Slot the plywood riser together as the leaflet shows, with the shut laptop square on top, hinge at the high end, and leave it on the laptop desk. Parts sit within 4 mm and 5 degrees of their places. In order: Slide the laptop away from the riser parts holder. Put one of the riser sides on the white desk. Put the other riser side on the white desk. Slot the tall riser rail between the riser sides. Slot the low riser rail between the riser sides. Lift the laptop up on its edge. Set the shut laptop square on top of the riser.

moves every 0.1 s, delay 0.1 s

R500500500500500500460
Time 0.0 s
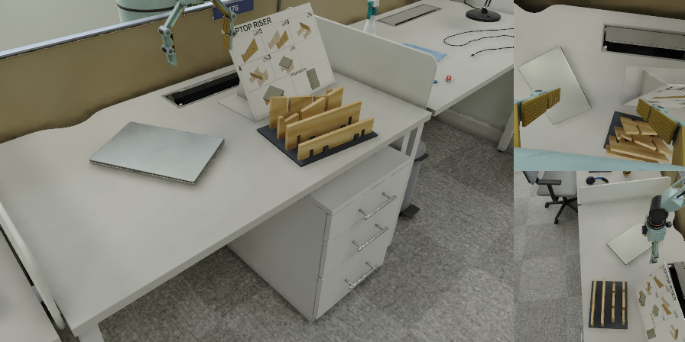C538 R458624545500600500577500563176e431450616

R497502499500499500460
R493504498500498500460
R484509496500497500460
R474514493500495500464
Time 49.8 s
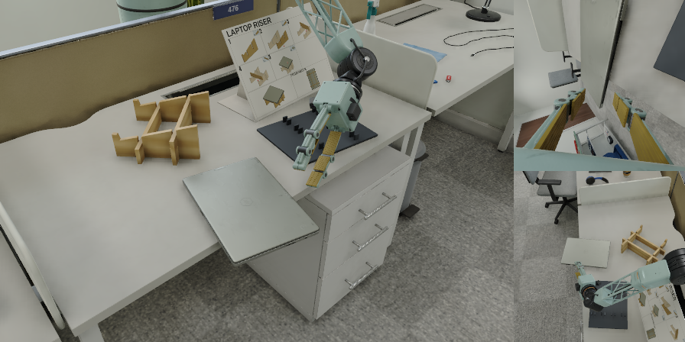C538 R531664461457547423547585525072e502555596

R495505491
R491510484
R487514477499499500500
R486515475
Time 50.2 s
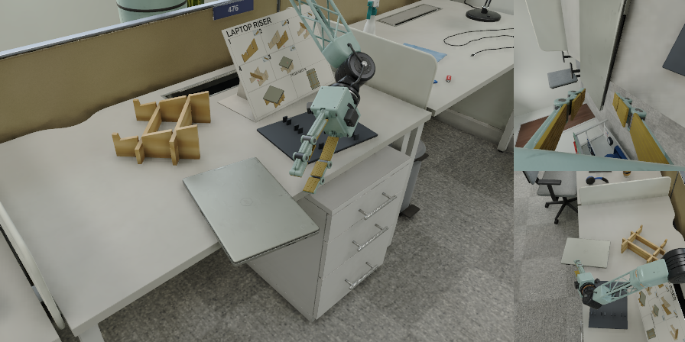C538 R526669454456547423547585525072e500561593

R486515475
R487514476
R487514476
R487514476
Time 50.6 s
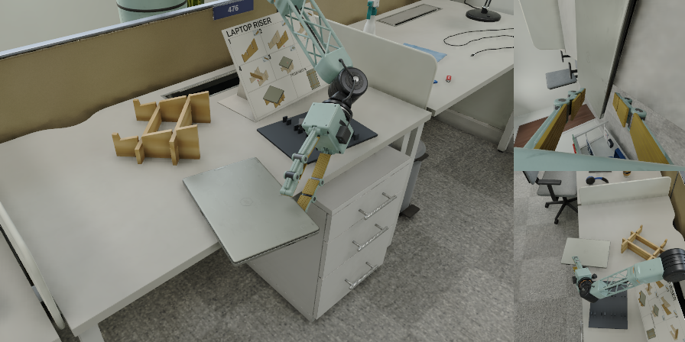C538 R521674445456547423547585525072e495573588

R488512478499498501497
R491500483498498502500
R495485490497499503488
R498476496496499504500
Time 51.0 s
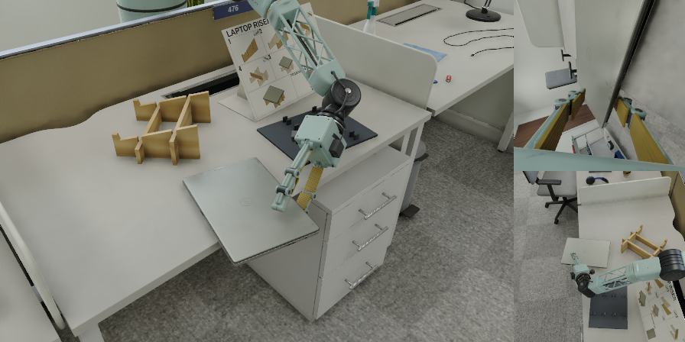C538 R518674438456545422545586524063e491580586

R499473499496499506483
R498471499496500507500
R498473499496500507474
R498480499497500505500
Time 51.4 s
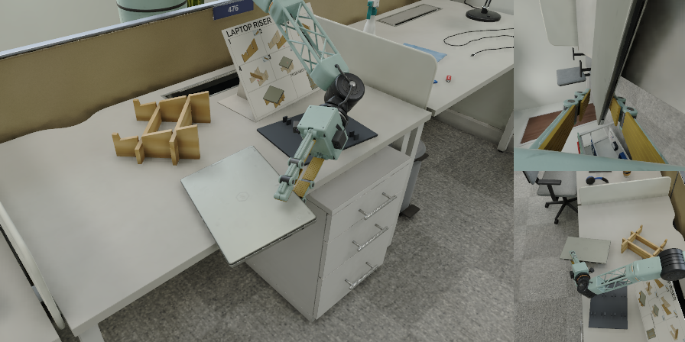C538 R517664437453536420536591520039e493576587

R498486499498500504500
hold
R500497500499500501500
hold
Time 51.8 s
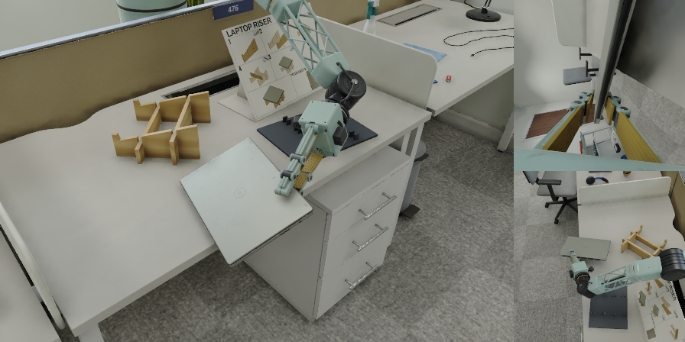C538 R516661437452533419533593518028e493576587

R500498500500500500472
hold
hold
hold
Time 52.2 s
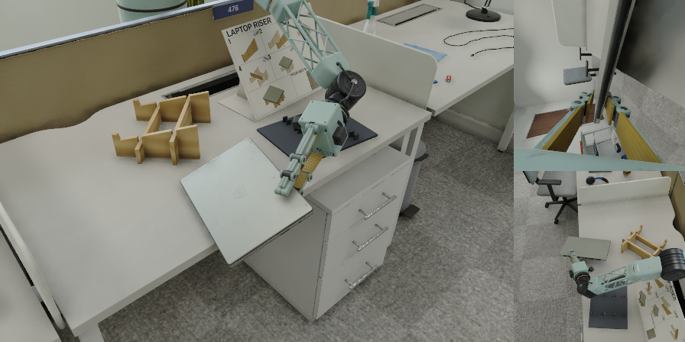C538 R516661437452533419533593518018e493576587

hold
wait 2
R499496500500500499500
R497492500502500497500
R494486498504500494500
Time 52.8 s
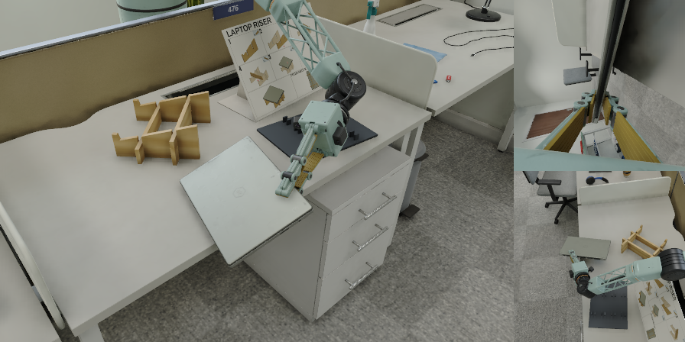C538 R516660437452534419534592518018e492573586

R490481497506500490500
R486477495507500487500
R484474494509500485500
R481474492510501485500
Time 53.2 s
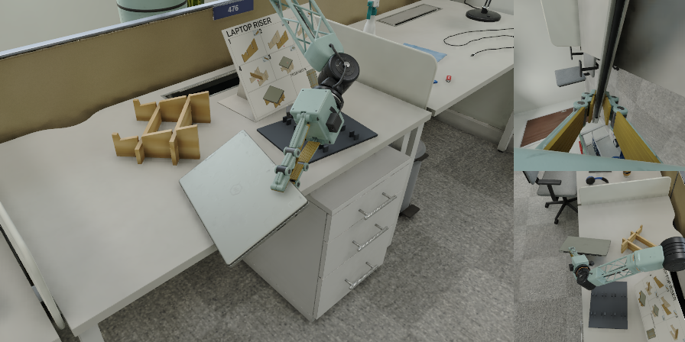C538 R512653435459547422548584525018e485550583

R479475491510501484500
R479475490509500484500
R478476489509500484500
R476478488509500484500
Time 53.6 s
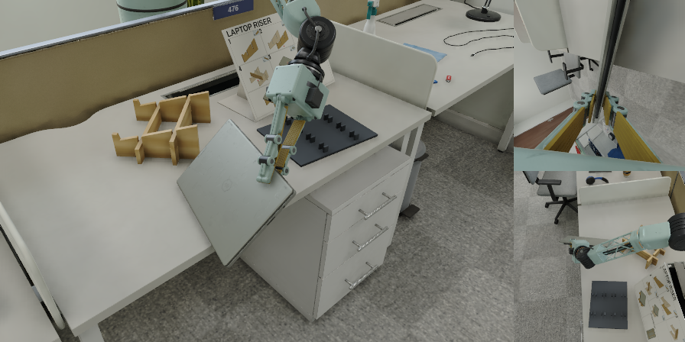C538 R502642430473567431568564536018e472530579

R475480488509499484500
R475483487508499484500
R475485486507499485500
R475487486507499485500
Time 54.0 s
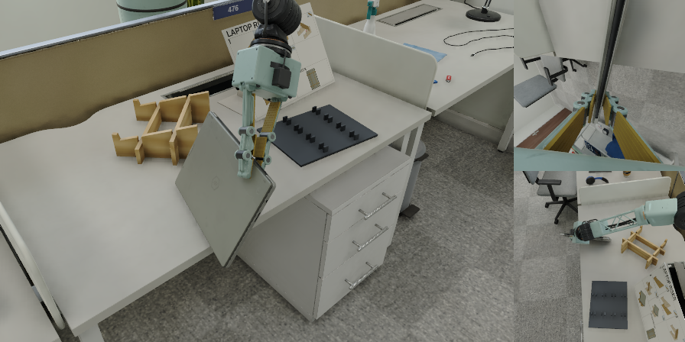C538 R493635426488579440580544542018e455520574

R474489485507499485500
R476491486506499486500
R479494488505499488500
R486496491503499492500
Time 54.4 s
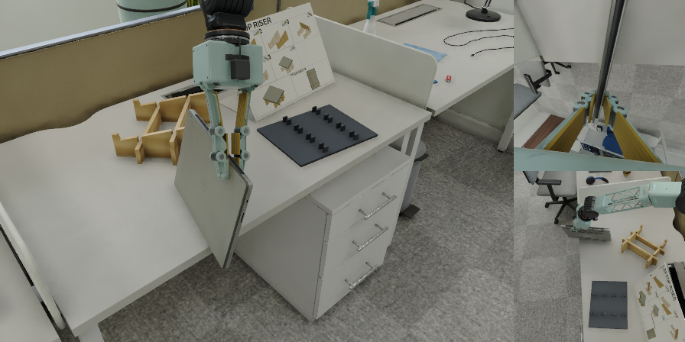C538 R482631421506586449586521546018e440520569

R491497493501500495500
hold
R499498498499500499500
hold
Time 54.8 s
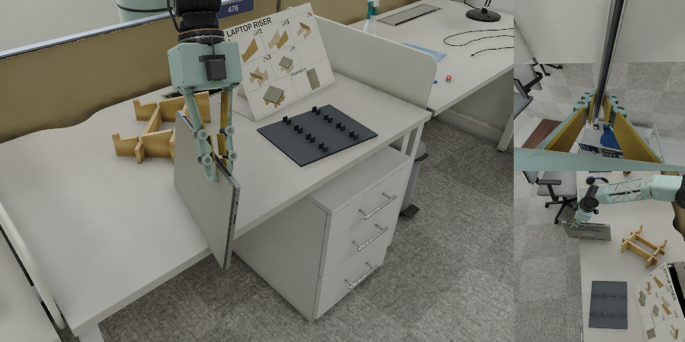C538 R479631419512587452587514546018e437521567

hold
R501500499499500500510
R501500499499500500508
hold
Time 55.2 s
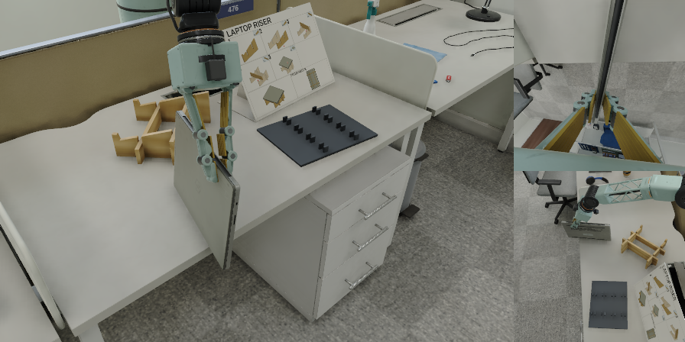C538 R479631418512587451588514546019e437521567

R499501501
hold
R498502503
R497502505502500501500
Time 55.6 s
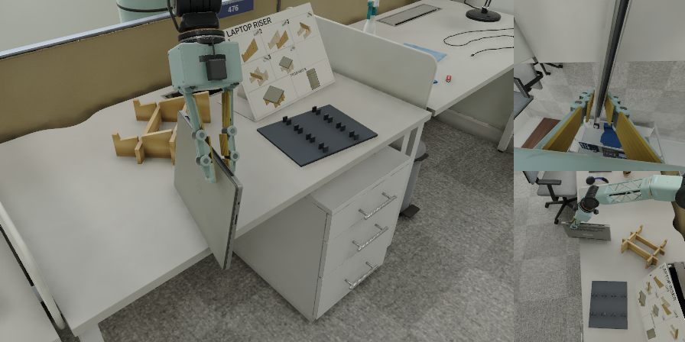C538 R479631418512586451587514546027e437520567

R494502511505501503500
R491502516508501504500
R488502522510502505500
R485502525511502506500
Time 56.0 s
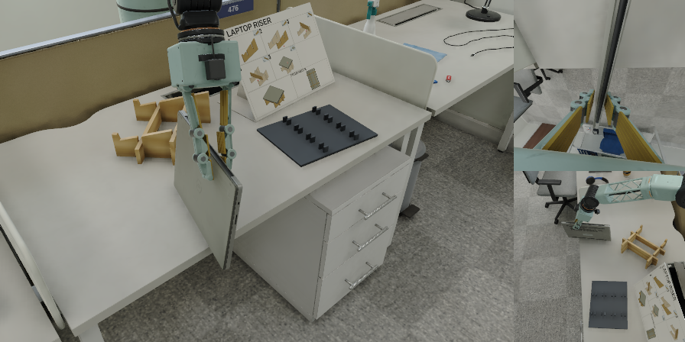C538 R476632424508590458587514546027e437520568

R486502525512502507500
R488501522511502506500
R492502516509501505500
R494501510506501504500
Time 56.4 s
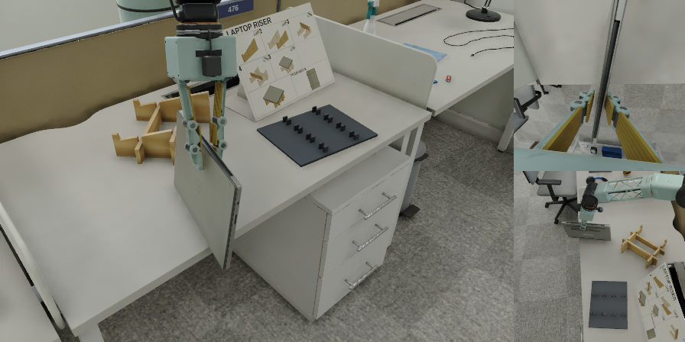C538 R471632434500595470588514546027e437521567

hold
R499502502502500501500
hold
R500501500501500500474
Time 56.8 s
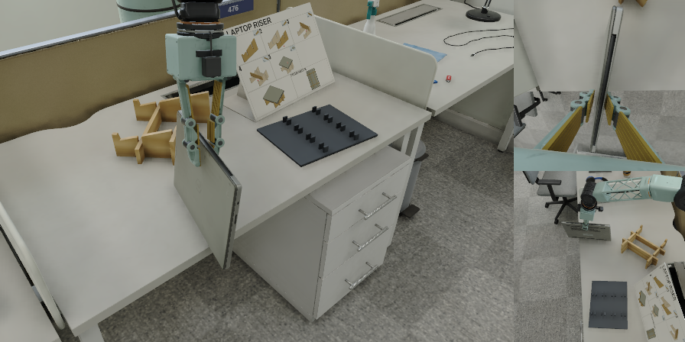C538 R470633435498597474587514546027e438523567

R500500500500500500500
hold
R500499500
hold
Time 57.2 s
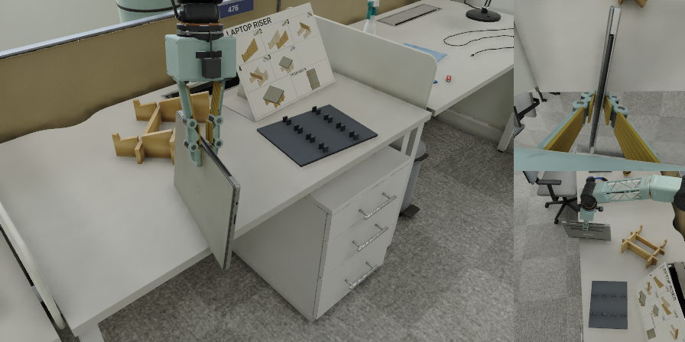C538 R470633435498597474588514546018e438523567

hold
hold
R500495501
R499490502
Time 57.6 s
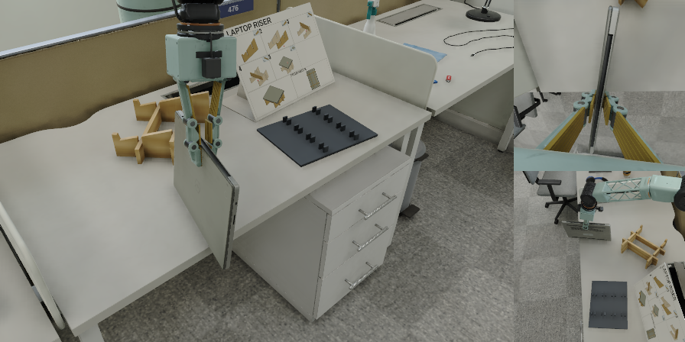C538 R470633435497597474588515546018e438523567

R498479506
R495466509
R492453516499501501500
R490452523500503502500
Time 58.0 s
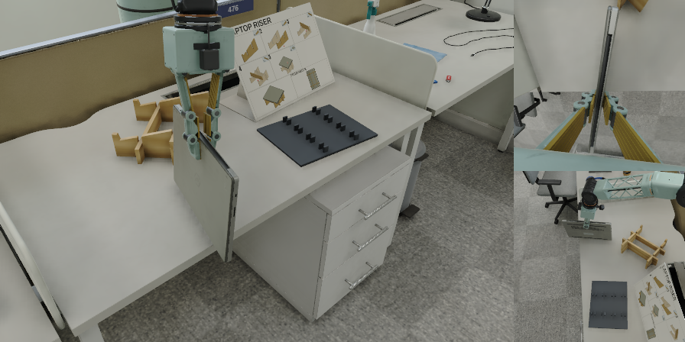C538 R468625438498596474588514546017e436511571

R486459532501505503500
R483469538501506504500
R480477543500507505500
R480479546501508505500
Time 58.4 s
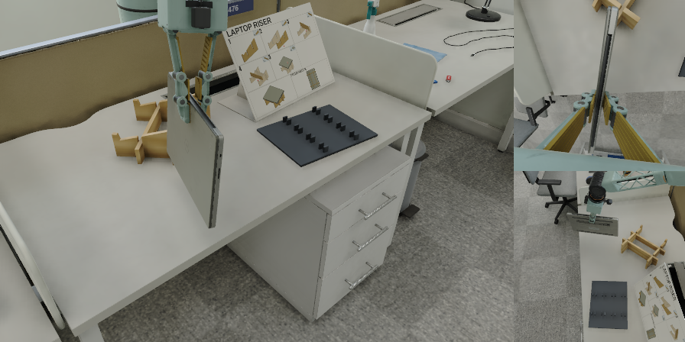C538 R462612452493595471590519539018e434486584

R479484547502508506500
R478488547503509506500
R478489546502509506500
R478490547502509506500
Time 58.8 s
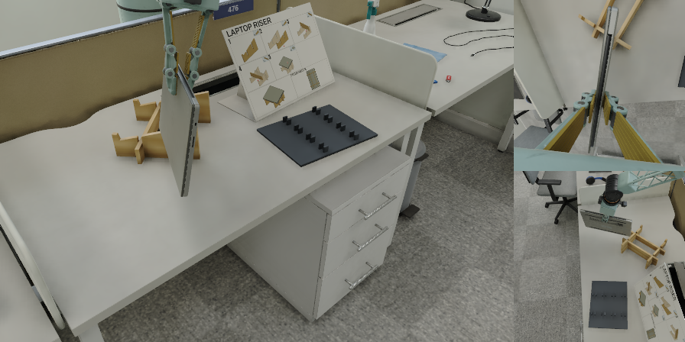C538 R453607471483594470593525527017e433470596

R479492547502509506500
R478495547502509506500
R478497547502509506500
R478499546502509507500
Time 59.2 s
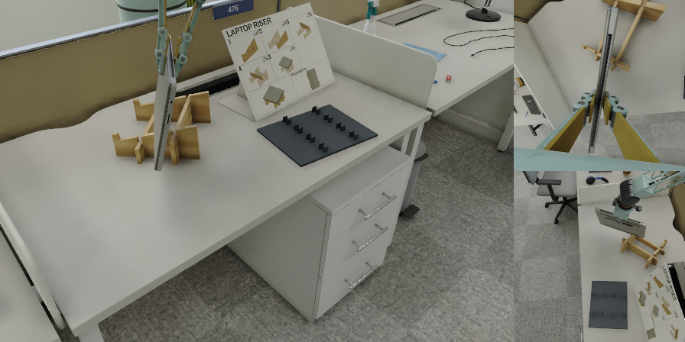C538 R443606494473592472594532513018e433458607

R478500546503510507500
R479502546503510507500
R479503545502509506500
R479503544501508506500
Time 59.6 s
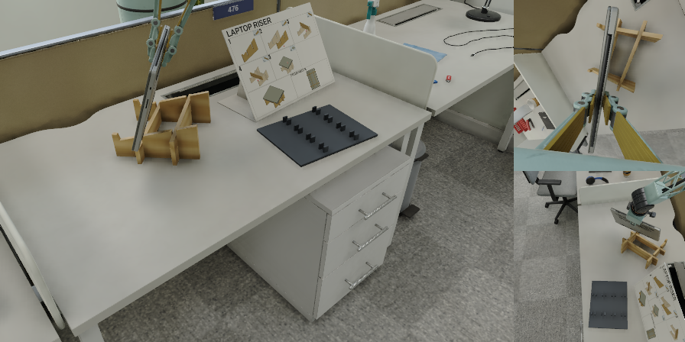C538 R435608511464590476592538502018e433452614

R482507536503507506500
R488513525504506505500
R494515512502504504500
R498511505
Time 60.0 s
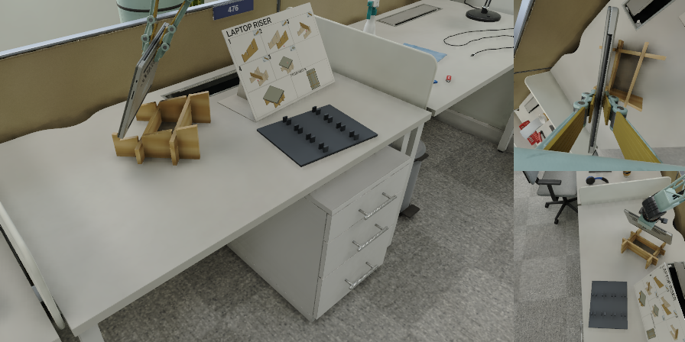C538 R429613525458589481591542495018e434452614

R501503502
hold
hold
hold
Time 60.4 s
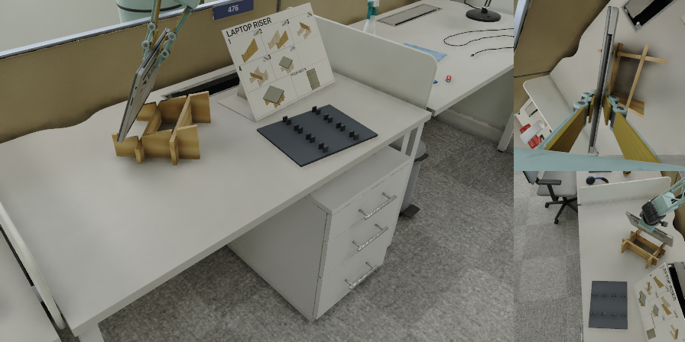C538 R429616525457589482590542494018e434453613

R502500501500500503500
R504503501501500505500
R506509499501500506500
R508511499499500507500
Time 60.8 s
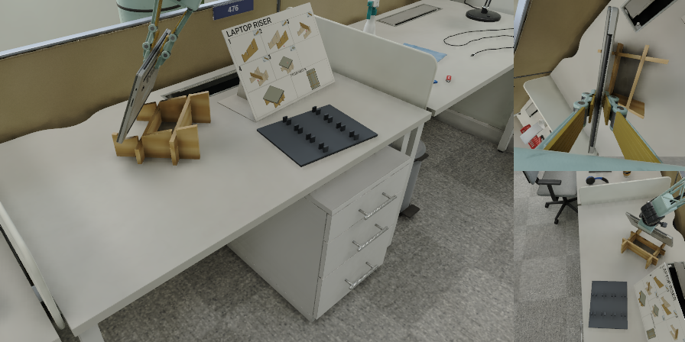C538 R429618525454587482589545494018e438456611

R509511500500500508500
R511512500502500509500
R515513499501499511500
R518516500500499514500
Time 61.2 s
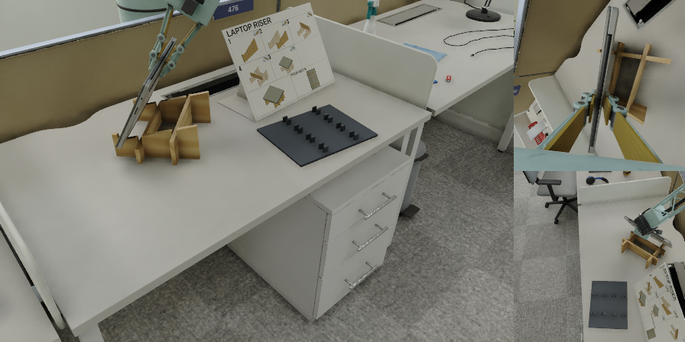C538 R433624525444581483583556494018e449466606

R521519500500499516500
R520522499500499517500
R519524499500498517500
R517525499501498516500
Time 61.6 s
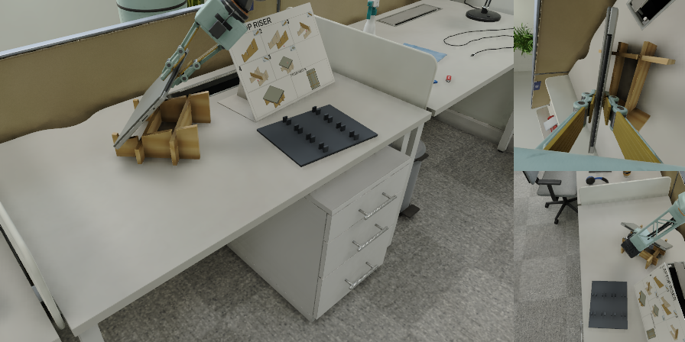C538 R442633524425564485565576495018e468489598

R514525499501498515500
R511526499500498515500
R508524499500498513500
R507521499500498511500
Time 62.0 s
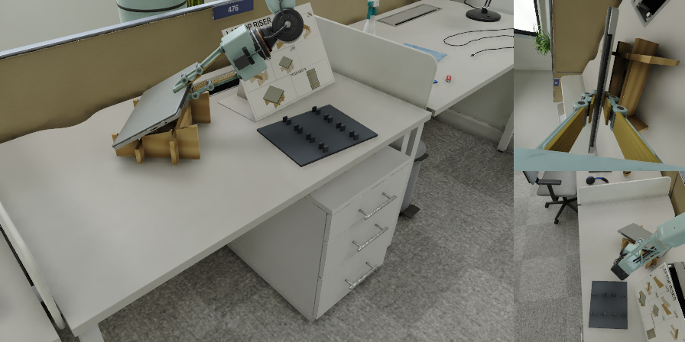C538 R448644524411543485544590497018e483515592

R504516499500499508500
R503513500500499506500
R503511500500499505500
R502511500500499505500
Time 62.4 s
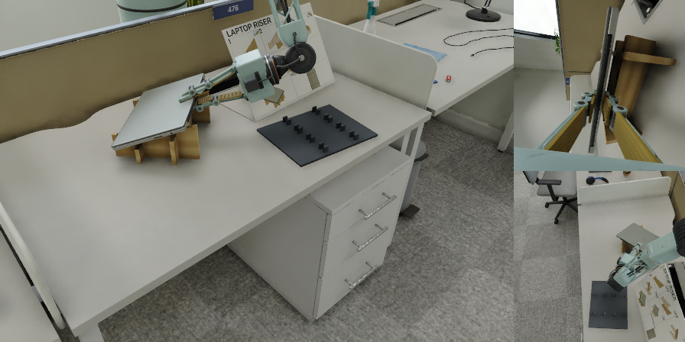C538 R450650524406530485530595498018e488531590

R502509500500499504500
R501507500500499502500
R499503500500499500500
hold
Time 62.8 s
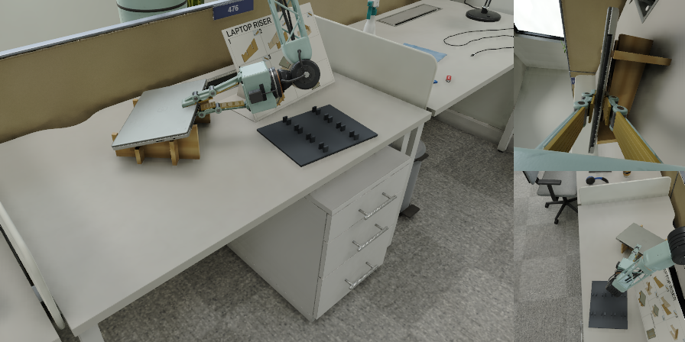C538 R451654524404522485522597498018e491539590

R499501500500499498500
hold
R500499500500500500500
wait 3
R500500500500500500510
hold
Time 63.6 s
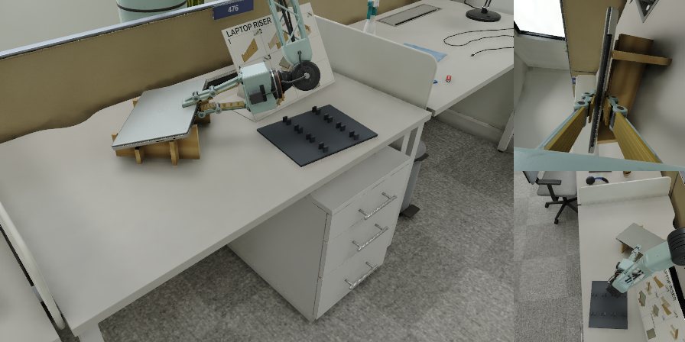C538 R451654524403522485522598498017e491539590

hold
hold
hold
R504500501500499498500
R510499501
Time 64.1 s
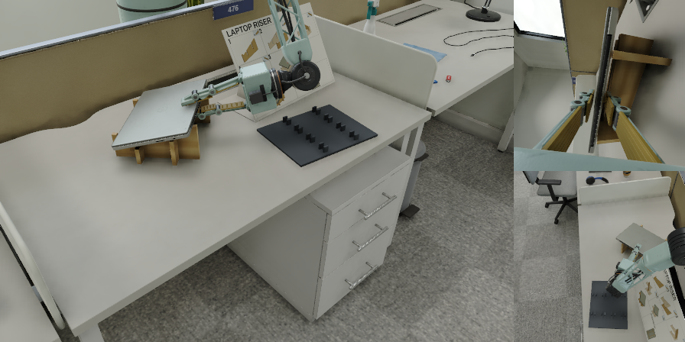C538 R451654524404522485522597498028e491538590

R519496503
R527495504500500499532
R532490506500500500500
R533486506
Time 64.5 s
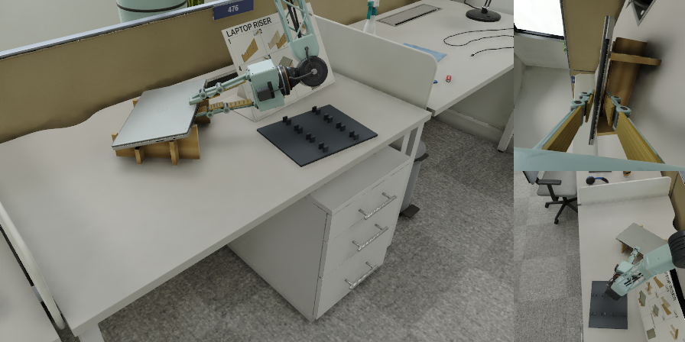C538 R460652525404524484524597498028e496538594

R527478504
R519466503
R512460502
R510460502
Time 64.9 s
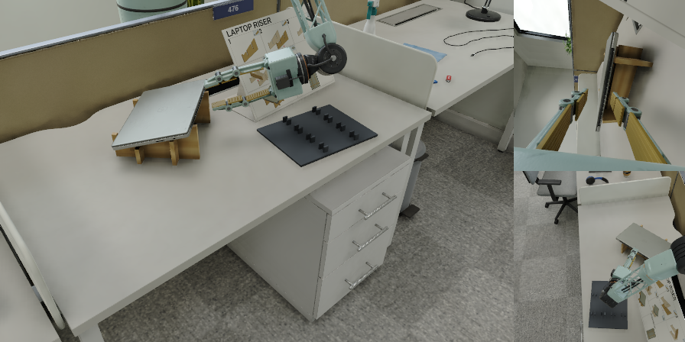C538 R471640527404524484524597498060e498531599

R509469501
R506480500
R503491500
hold
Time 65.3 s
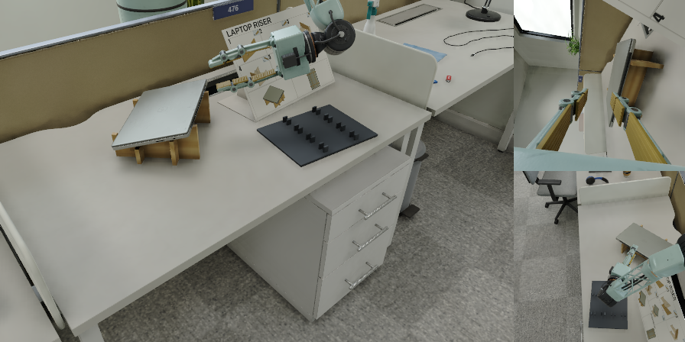C538 R474629527404524484525597499060e498524601

hold
hold
hold
hold
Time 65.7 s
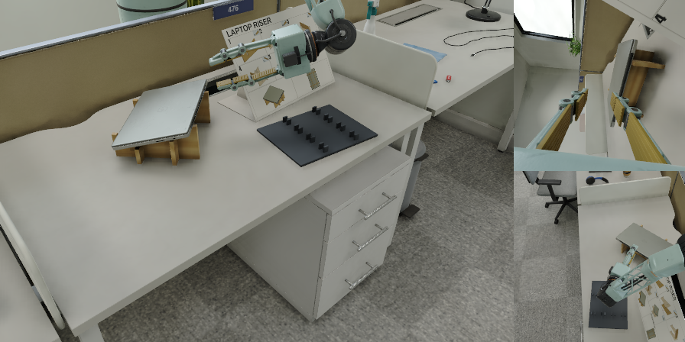C538 R474628527404523484524597498060e498525601

hold
hold
hold
hold
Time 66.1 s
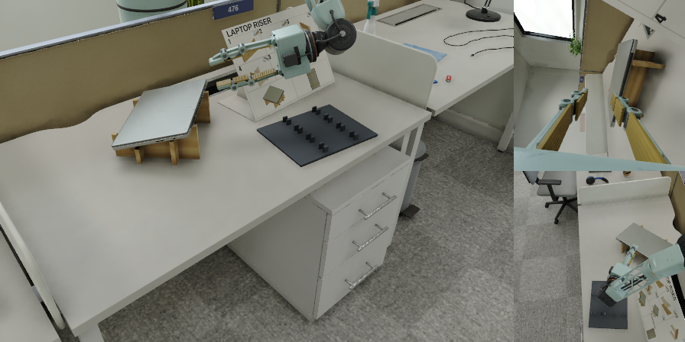C538 R474628527404523484524597498060e498525601

hold
hold
hold
hold
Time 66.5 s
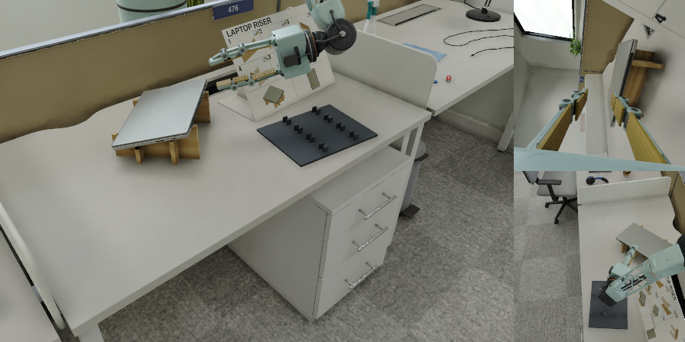C538 R474628527404523484524597498060e498525601

done
